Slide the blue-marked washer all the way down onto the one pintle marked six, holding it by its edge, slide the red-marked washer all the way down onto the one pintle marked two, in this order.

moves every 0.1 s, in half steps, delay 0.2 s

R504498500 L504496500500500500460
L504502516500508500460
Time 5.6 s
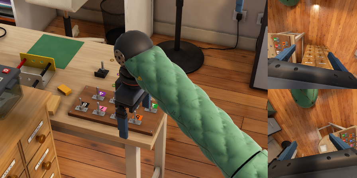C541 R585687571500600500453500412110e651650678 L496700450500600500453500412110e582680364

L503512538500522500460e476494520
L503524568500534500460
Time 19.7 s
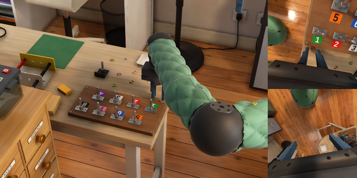C541 R586687572500600500453500412110e651650677 L516760538500600500406500534025e543674419

hold
hold
L502498498
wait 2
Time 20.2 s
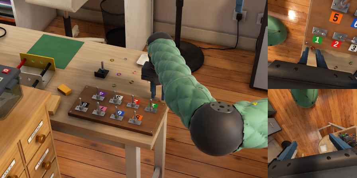C541 R585687572500600500453500412110e651650677 L516760538500600500406500534025e543674418

hold
L502506502
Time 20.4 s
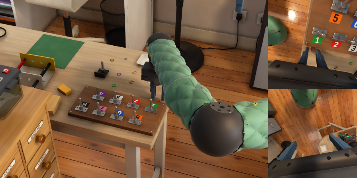C541 R585687571500600500453500412110e651650677 L516760538500600500406500534025e543674418

L502516504
L502518502
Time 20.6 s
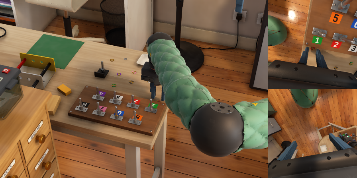C541 R585687571500600500453500412110e651650677 L516761538500600500406500534025e543675418

L502514502
L502510500
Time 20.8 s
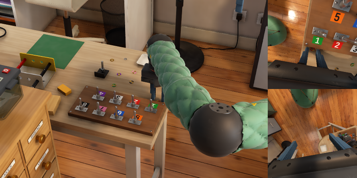C541 R585687572500600500453500412110e651650677 L516763538500600500406500534025e542676419

L502508500
hold
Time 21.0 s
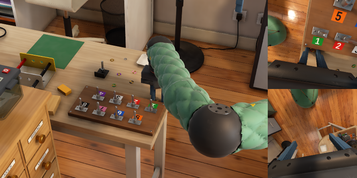C541 R585687571500600500453500412110e651650677 L516765538500600500406500534025e542676419

hold
hold
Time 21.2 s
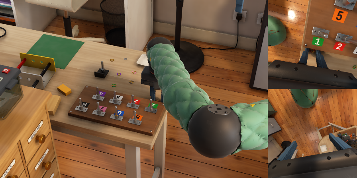C541 R586687571500600500453500412110e651650677 L516765538500600500406500534025e542677419

L502500500500500500485
hold
hold
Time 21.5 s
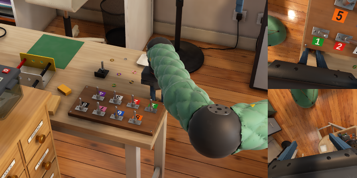C541 R585687572500600500453500412110e651650677 L516765538500600500406500534025e542677419

hold
hold
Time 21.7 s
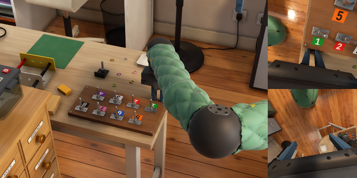C541 R585687572500600500453500412110e651650677 L516765538500600500406500534015e542677419

L502500500500500500494
L502486500500500500504e496494514
L502464500e500484510
L498434500e504476504
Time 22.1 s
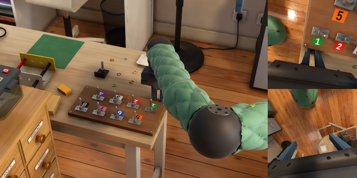C541 R585688572500600500453500412110e651650677 L516765538500600500406500534015e542676419

L490408496e508472498
L466404487
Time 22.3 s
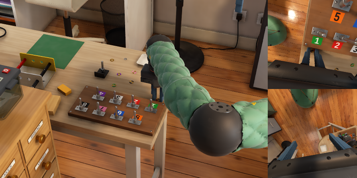C541 R585688572500600500453500412110e651650677 L515759538500600500406500534015e543673418

L433422471
L417456466498500500500
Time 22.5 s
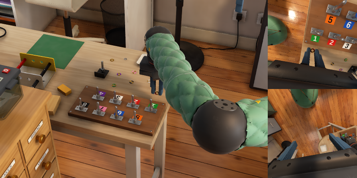C541 R586687571500600500453500412110e651650677 L512749537500600500406500534015e545670417

L417482466e496504506
L440500475
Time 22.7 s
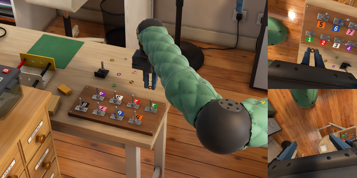C541 R586687571500600500453500412110e651650677 L503744533500600500406500534015e545670415

L462508483
L484508492
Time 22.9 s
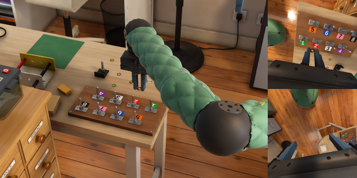C541 R585688571500600500453500412110e651650677 L496744531501600500406501534015e545670415

L496504498
hold
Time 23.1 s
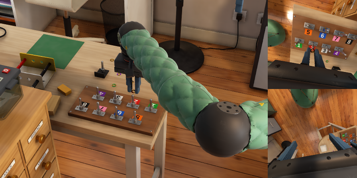C541 R585687572500600500453500412110e651650677 L494746530500600499406500534015e545671415

hold
hold
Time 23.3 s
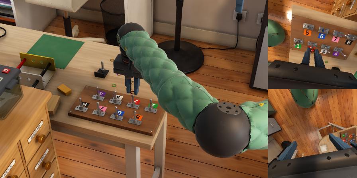C541 R585687571500600500453500412110e651650678 L494746530500600499406500534015e545671415

hold
hold
hold
L504496502
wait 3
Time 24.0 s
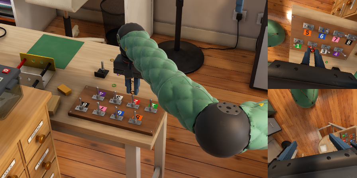C541 R585687571500600500453500412110e651650677 L494746530500600499406500534015e545671415

L502498500
L502502500
L502506500
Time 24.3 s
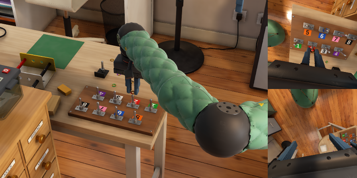C541 R585687572500600500453500412110e651650677 L494746530500600499406500534015e545671415

L502508500
L504508500
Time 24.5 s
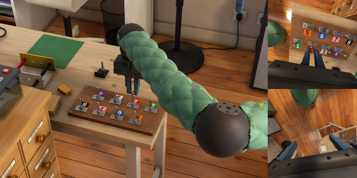C541 R585687572500600500453500412110e651650677 L494747530500600499406500534015e545672415

L504508500
L502508502
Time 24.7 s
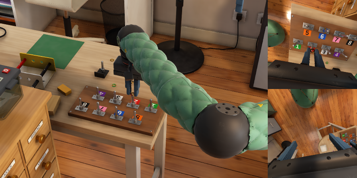C541 R585687572500600500453500412110e651650677 L494748530500600499406500534015e545672415

L502508502
L504508502
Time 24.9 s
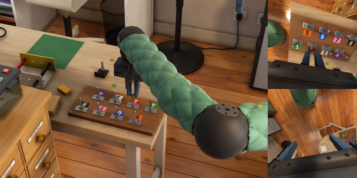C541 R585687571500600500453500412110e651650677 L494749529500600499406500534015e544673415

L502508500
L502508500
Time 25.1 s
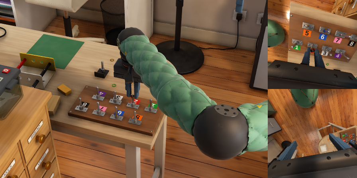C541 R585687571500600500453500412110e651650677 L494751530500600499406500534015e544673415

L502508500
L502508500
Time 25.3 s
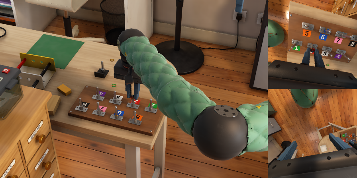C541 R585687572500600500453500412110e651650678 L494752530500600499406500534015e544674415

L502508500
L502508500
